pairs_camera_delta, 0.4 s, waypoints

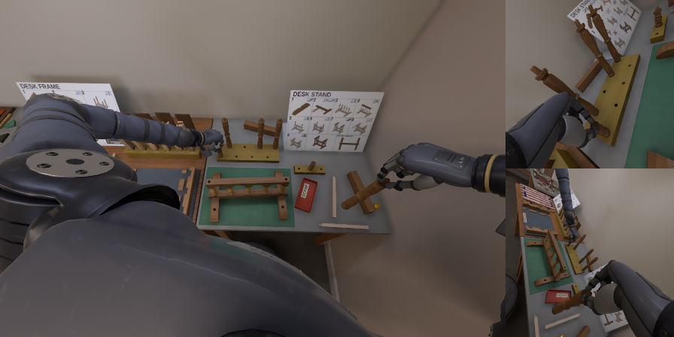R 304 30 415, -6 40 91, -66 -70 27, 0, tips 15 38 124, 16 59 126, 7 44 67, -10 41 60, -21 40 54. L -158 -93 856, 6 41 91, -66 70 -28, 0, tips 15 -37 124, 16 -57 125, 6 -44 70, -10 -40 62, -21 -40 56. Base. Head 27 62. Camera 800, 0 -47 -88

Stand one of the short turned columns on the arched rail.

R: position x=+0 y=+0 z=+0 thumb thumb_x=+0 thumb_y=+5 thumb_z=-1 index index_x=+1 index_y=-5 index_z=-1 middle middle_x=+0 middle_y=+0 middle_z=+0 ring ring_x=+0 ring_y=+0 ring_z=-1 little little_x=+1 little_y=+0 little_z=+0 | L: position x=+0 y=-2 z=-2 thumb thumb_x=+1 thumb_y=-7 thumb_z=-2 index index_x=+1 index_y=+6 index_z=-2 middle middle_x=+0 middle_y=+0 middle_z=-5 ring ring_x=+0 ring_y=-1 ring_z=-5 little little_x=+0 little_y=-1 little_z=-3 | base forward=+0 left=+0 turn_left=+0.0
